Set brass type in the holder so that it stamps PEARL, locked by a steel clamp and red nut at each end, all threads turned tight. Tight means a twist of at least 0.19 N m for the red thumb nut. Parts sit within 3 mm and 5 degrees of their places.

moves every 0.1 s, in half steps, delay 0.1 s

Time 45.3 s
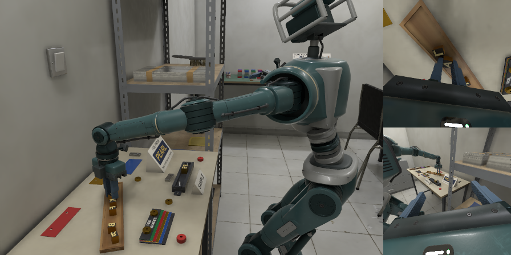C518 R584562624422507437438475574110e667603614 L433629459500600499579499438020e503553438

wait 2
L500474500
L503448502
L523436516500494500500
L548438533501488498500
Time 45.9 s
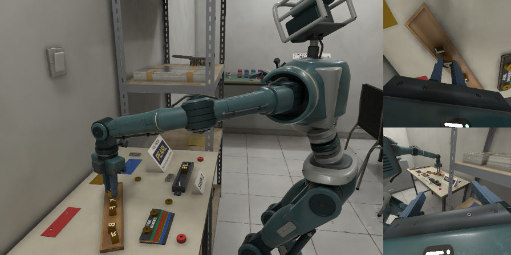C518 R584562624422507437438475574110e667603614 L434623459500600499579499439020e503551437

L569462544501484498500
L580488553500480500500
L587500558500478500500
L588500559501478498500
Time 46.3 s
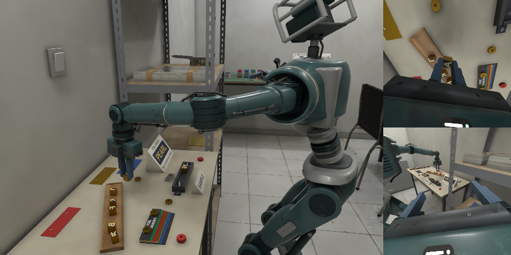C518 R584562624422507437438475574110e667603614 L447615469500600499586500448020e509548427

L587500558500478497500
Re500502500 L587502561500478497500e506494492
L584502558501478498500e502494497
L584502558500478500500e499498502
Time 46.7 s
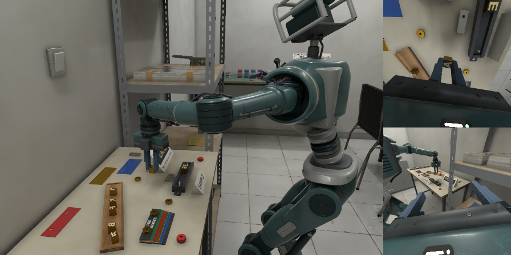C518 R584562624422507437438475574110e667603614 L467615482500600499593500464020e512548424

L585508557500478500500e493500509
L581514556501480498500e488500516
L562522541501486498500
L542528528500492500500
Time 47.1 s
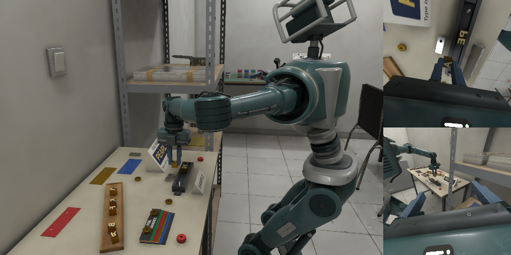C518 R584562624422507437438475574110e667603614 L485616495500600499598500479020e511548425

L522520515500496500500
hold
hold
hold
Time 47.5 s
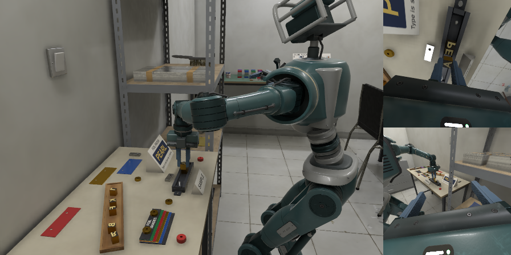C518 R584562624422507437438475574110e667603614 L491620499500600500598500483020e509548428

hold
L498512499498500499500
L500526497
L501526498
L500520500
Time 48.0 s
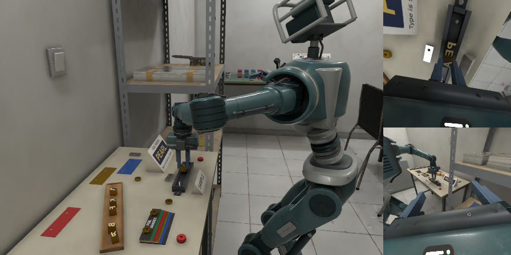C518 R584562624422507437438475574110e667603614 L491623499500600499598499483020e508549428

L500514503
L500510503
L500508503
L499508502
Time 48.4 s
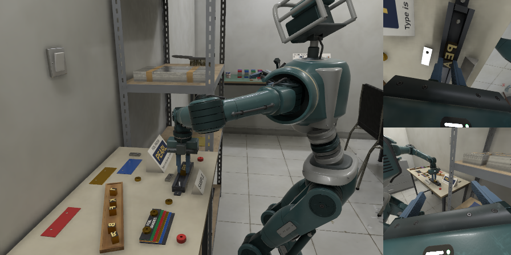C518 R584562624422507437438475574110e667603614 L491627499500600499598500483020e508550429

L500506500
hold
hold
L500506500500500500512
hold
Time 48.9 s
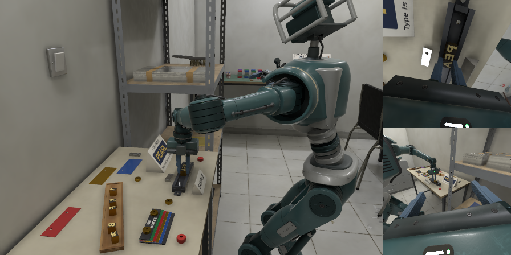C518 R584562624422507437438475574110e667603614 L491627499500600499598500483020e508550429

hold
hold
L500484500
L500458497
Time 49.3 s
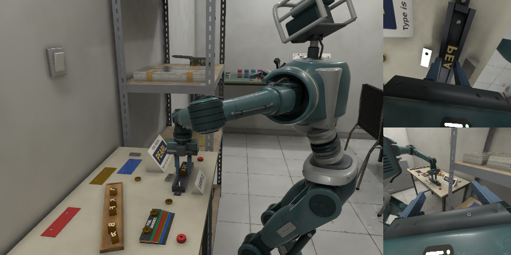C518 R584562624422507437438475574110e667603614 L491628499500600499598500483032e508550429

L490442480500488500500
L477442451500468500500
L464458426500450500500
L455482411500436500500
